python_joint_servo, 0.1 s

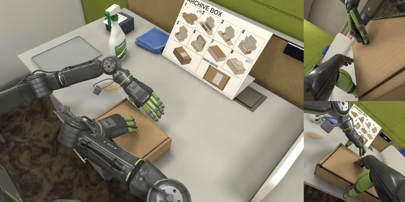R joints 91 23 -87 127 46 -100 102, 423 -11 81, 17 6 -98, 99 -3 17, 96, tips 15 -9 124, 21 99 126, 4 106 125, -12 103 122, -27 99 105. L joints 66 23 -53 74 95 -63 -60, 583 11 48, 27 -28 -92, 4 96 -28, 96, tips 15 11 123, 21 -104 125, 4 -104 125, -13 -105 121, -28 -103 103. Torso joints 230. Base. Camera 199 -419 781, 45 47 -76, 73 -68 1
right.servo_j([1.589, 0.397, -1.523, 2.221, 0.808, -1.745, 1.779])
right.gripper.move(0.096)
right.move_thumb(0.015, -0.009, 0.124)
right.move_index(0.021, 0.099, 0.126)
right.move_middle(0.004, 0.106, 0.125)
right.move_ring(-0.012, 0.103, 0.122)
right.move_little(-0.027, 0.099, 0.105)
left.servo_j([1.150, 0.406, -0.933, 1.290, 1.651, -1.098, -1.053])
left.gripper.move(0.096)
left.move_thumb(0.015, 0.011, 0.123)
left.move_index(0.021, -0.104, 0.125)
left.move_middle(0.004, -0.104, 0.125)
left.move_ring(-0.013, -0.105, 0.121)
left.move_little(-0.028, -0.103, 0.103)
torso.move(0.230)
base.move(0.000, 0.000, 0.000)

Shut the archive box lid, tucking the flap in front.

right.servo_j([1.574, 0.402, -1.538, 2.210, 0.784, -1.727, 1.774])
right.gripper.move(0.086)
right.move_thumb(0.015, 0.000, 0.124)
right.move_index(0.021, 0.097, 0.125)
right.move_middle(0.004, 0.098, 0.125)
right.move_ring(-0.012, 0.096, 0.122)
right.move_little(-0.027, 0.096, 0.106)
left.servo_j([1.150, 0.406, -0.933, 1.289, 1.651, -1.098, -1.053])
left.move_thumb(0.016, 0.011, 0.123)
left.move_ring(-0.013, -0.105, 0.122)
